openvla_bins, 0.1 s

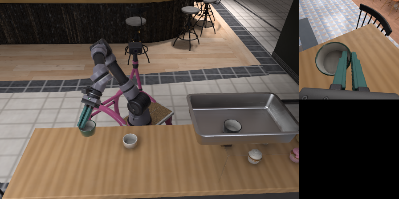R -318 118 1063, -37 92 -12, -86 -29 42, 9. Camera 973, 1 -78 -63

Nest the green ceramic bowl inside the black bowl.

146 122 124 128 123 124 0
